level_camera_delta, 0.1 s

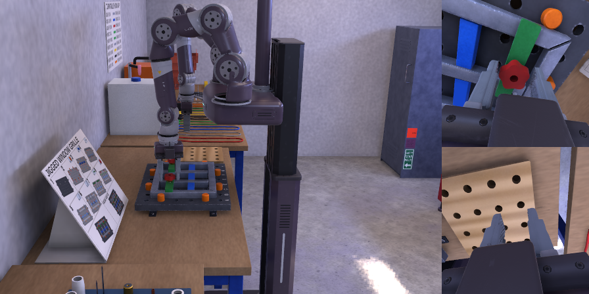R -146 565 2158, 0 100 0, -4 0 100, 35. L -171 599 1605, 0 100 0, -98 0 -20, 47. Base. Camera 692, 0 29 96, 100 -2 0

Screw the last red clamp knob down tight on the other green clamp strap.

R500500500500500500500 L500500500501446501500 B500500500
